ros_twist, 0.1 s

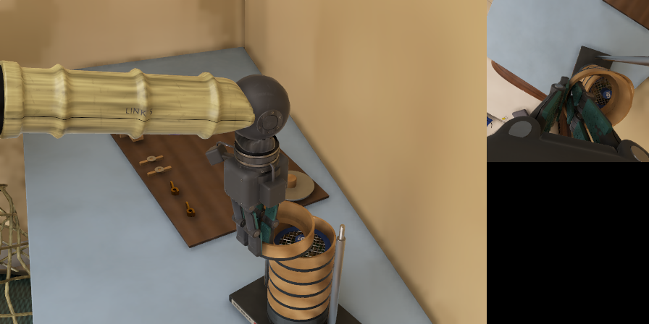R 755 -521 259, 0 1 -100, 83 56 0, 9. Base. Camera 693 -1276 942, 5 81 -58, 100 -6 0

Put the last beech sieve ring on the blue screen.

twist: {linear: {x: 0.039, y: 0.028, z: -0.004}, angular: {x: 0.00, y: 0.00, z: 0.00}}
gripper: {position: 0.000}
cmd_vel: {linear: {x: 0.000, y: 0.000}, angular: {z: 0.00}}
